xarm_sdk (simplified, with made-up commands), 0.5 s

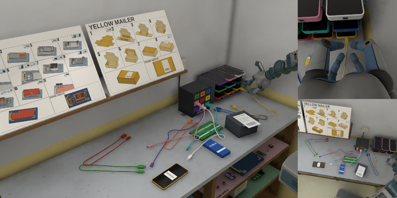R 761 -268 72, 68 10 -72, -41 -77 -49, 33, tips 0 -26 157, 26 0 157, 0 26 157, -26 0 157. Base. Camera -368 1014 854, 78 -41 -47, -47 -88 -1
arm.set_servo_cartesian([761.1, -267.6, 71.7, -145.8, -29.1, -46.2])
arm.set_gripper_position(175)
arm.move_thumb(0.0, -26.0, 157.1)
arm.move_index(25.6, 0.0, 157.3)
arm.move_middle(0.0, 26.0, 157.0)
arm.move_ring(-25.8, 0.0, 157.2)
base.move(0.0, 0.0, 0.0)

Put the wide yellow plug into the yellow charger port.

arm.set_servo_cartesian([755.7, -267.7, 84.5, -145.9, -28.9, -46.1])
arm.set_gripper_position(177)
arm.move_index(26.0, 0.0, 157.1)
arm.move_middle(0.0, 26.7, 156.8)
arm.move_ring(-25.6, 0.0, 157.1)
